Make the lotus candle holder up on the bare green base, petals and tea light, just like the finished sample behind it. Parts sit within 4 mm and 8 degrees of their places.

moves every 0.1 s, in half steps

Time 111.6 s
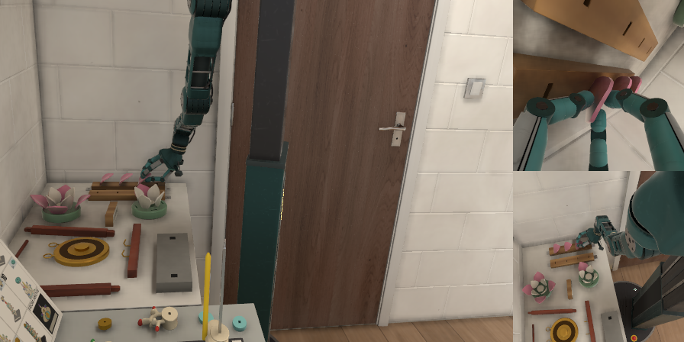C519 R405662678422561485440421489012t500485652i512507652m488507653e456577632

Rt500499500i496498500m505497500
Ri495497500m505497500
Ri495497499m506497499
Ri495497499m505497499
Rt500507497i492495495m509495495
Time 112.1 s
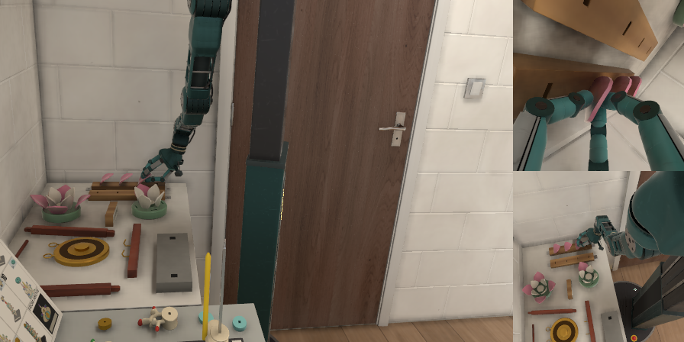C519 R405662679422561485440421489006t500484653i508505653m493504653e456577632

R500500500t500520490i477487483m523487482
Rt500530481i466480467m534480466
Rt500532477i464479462m537479461
Ri464479463
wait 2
R501492502
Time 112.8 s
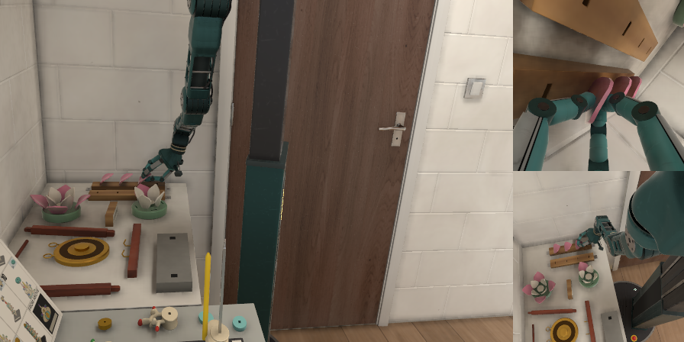C519 R405662678422561485440421489000t500488651i506503651m495503651e456577632

R501484502
R503472497499498498500
R506462492
R519460476500494500500
R532464457500490500500
